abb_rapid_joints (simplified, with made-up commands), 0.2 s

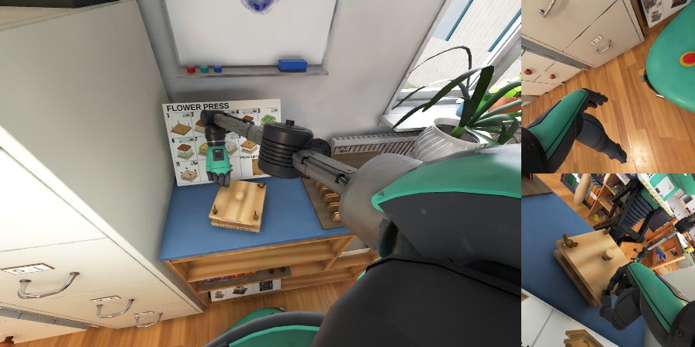R joints 74 10 -71 20 87 -107 -151, 533 -193 864, 6 2 -100, -94 34 -5, 3, tips 18 34 106, 18 61 108, 6 43 74, -10 40 66, -21 39 60. L joints -15 39 -53 57 -43 -21 99, 50 375 456, -34 19 -92, -94 -2 34, 96, tips 15 12 123, 21 -106 124, 4 -106 125, -13 -107 122, -28 -104 102. Torso joints 311. Base. Head -33 43. Camera 96 -44 1368, 58 -40 -71, -54 -84 3
T_ROB_R: MoveAbsJ [74.3,9.8,-70.7,20.0,87.0,-106.8,-150.8], v10, fine, tool0;
T_ROB_R: g_MoveTo 3.2;
T_ROB_R: Set_thumb [17.7,33.8,106.0];
T_ROB_R: Set_index [18.3,60.8,108.0];
T_ROB_R: Set_middle [6.4,43.2,74.3];
T_ROB_R: Set_ring [-9.8,40.3,66.4];
T_ROB_R: Set_little [-21.2,39.0,59.7];
T_ROB_L: MoveAbsJ [-15.4,39.0,-53.5,57.5,-43.4,-20.9,99.3], v10, fine, tool0;
T_ROB_L: g_MoveTo 96.0;
T_ROB_L: Set_thumb [15.0,12.0,123.1];
T_ROB_L: Set_index [21.1,-105.7,124.2];
T_ROB_L: Set_middle [4.0,-106.2,125.3];
T_ROB_L: Set_ring [-12.5,-106.9,121.5];
T_ROB_L: Set_little [-28.2,-104.4,102.2];
Set_torso [310.7];
Set_base [0.0,0.0,0.0];
Set_head [-32.7,42.7];

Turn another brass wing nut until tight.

T_ROB_R: MoveAbsJ [69.7,18.7,-63.8,32.9,91.5,-101.7,-130.9], v300, fine, tool0;
T_ROB_R: g_MoveTo 3.0;
T_ROB_R: Set_thumb [17.7,33.7,106.1];
T_ROB_R: Set_index [18.0,60.4,107.4];
T_ROB_R: Set_middle [6.4,43.2,74.8];
T_ROB_R: Set_ring [-9.8,40.3,66.5];
T_ROB_R: Set_little [-20.9,39.1,60.2];
Set_base [0.0,-0.1,0.0];
